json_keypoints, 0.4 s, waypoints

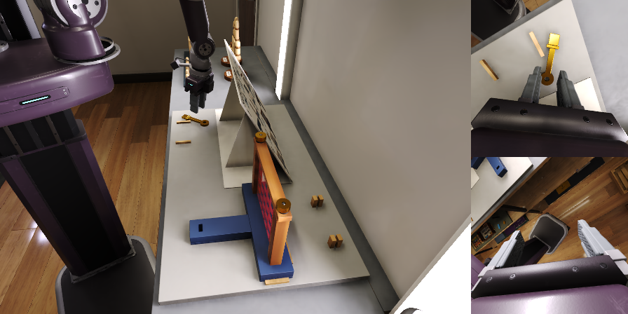R 318 -145 320, 16 40 -90, 67 -72 -20, 94. L -82 486 84, -15 -9 -99, -50 87 0, 29. Base. Camera 749 143 602, -66 39 -64, 51 86 1
{"right": {"points": [299.3, -193.1, 427.9, 280.1, -103.8, 331.4, 356.3, -185.4, 308.1]}, "left": {"points": [-64.0, 497.0, 202.0, -93.9, 507.8, 83.7, -69.3, 464.9, 83.9]}, "base": [0.0, 0.0, 0.000]}

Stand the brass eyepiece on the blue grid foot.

{"right": {"points": [299.4, -193.6, 427.8, 280.2, -104.1, 331.5, 356.3, -185.7, 308.0]}, "left": {"points": [-67.6, 495.0, 148.8, -97.5, 505.7, 30.4, -72.9, 462.8, 30.6]}}
